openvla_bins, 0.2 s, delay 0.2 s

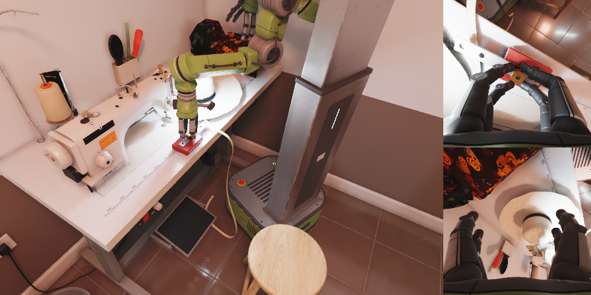R 74 -520 1214, -36 62 70, 41 78 -48, 126, tips 18 -74 147, 18 74 147, -18 74 147, -18 -74 147. L -116 -53 1001, -3 73 68, -8 68 -73, 8, tips 18 12 147, 18 -12 146, -18 -12 147, -18 12 147. Base. Camera 1455, 3 -73 -68

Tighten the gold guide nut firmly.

128 128 128 128 128 128 255 128 128 128 128 128 128 128 128 128 128 128 128 128 128 128 130 69 73 15 128 128 128 128 128 128 128 128 128 128 128 128 128 128 128
